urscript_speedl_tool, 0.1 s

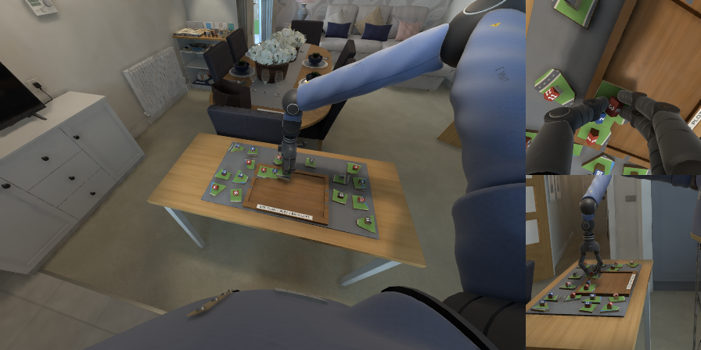R 118 675 605, 1 100 -1, 14 -1 -99, 15, tips 0 -19 177, 15 16 177, -15 20 179. Base. Camera 766, 0 77 64, 100 0 0

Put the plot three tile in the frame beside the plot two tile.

speedl(in_tool([0.001, 0.002, 0.063, -0.03, -0.03, -0.07]), a=5)
rq_move(255)
set_thumb([0.000, 0.000, 0.000])
set_index([0.000, 0.012, -0.002])
set_middle([0.000, 0.000, 0.000])
set_base([0.000, 0.000, 0.00])
